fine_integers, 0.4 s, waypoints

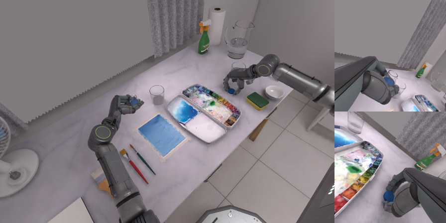R 568 -525 18, 0 0 -100, 100 -1 0, 32, tips 17 32 148, 29 81 149, 7 83 149, -12 51 67, -26 49 60. L 748 -41 155, -3 -90 -44, -98 12 -17, 1, tips 29 -40 145, 20 -62 145, 7 -55 72, -12 -51 66, -26 -50 60. Camera 246 181 728, 50 -38 -78, -66 -75 -6
56821,-52470,1757,22301,22125,-12,3223,1736,3222,14775,2903,8104,14922,745,8347,14858,-1172,5099,6664,-2602,4944,6044,74784,-4082,15453,13770,-17263,10389,78,2893,-3982,14545,2026,-6183,14524,746,-5497,7181,-1176,-5137,6619,-2616,-4996,5998

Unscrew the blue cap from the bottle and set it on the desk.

56747,-52401,2993,22303,22122,2,6552,1849,1156,14676,2779,9803,14819,746,9541,14876,-1163,4828,7605,-2526,4692,6865,74772,-4110,15451,13774,-17267,10375,0,2267,-6891,13343,2444,-4132,13488,760,-5394,7467,-1186,-5151,6577,-2571,-4997,6008
